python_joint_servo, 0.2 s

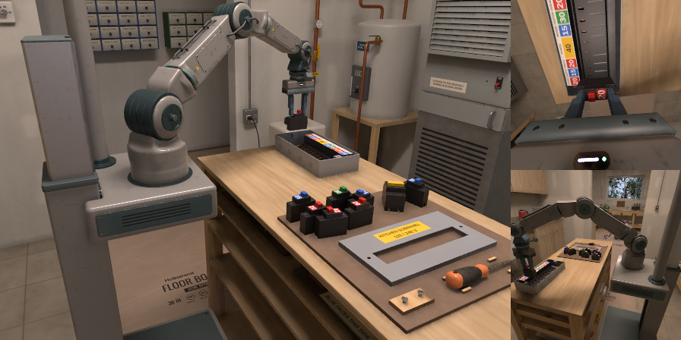R joints -31 52 -8 62 7 66 115, 647 300 157, 1 0 -100, -100 2 -1, 41. Torso joints 529. Base. Camera -120 -970 521, 39 84 -38, 91 -42 0
arm.servo_j([-0.547, 0.903, -0.148, 1.084, 0.123, 1.154, 2.000])
arm.gripper.move(0.041)
torso.move(0.529)
base.move(0.000, 0.000, 0.000)

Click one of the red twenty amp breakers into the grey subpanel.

arm.servo_j([-0.547, 0.905, -0.147, 1.082, 0.122, 1.153, 1.998])
arm.gripper.move(0.031)
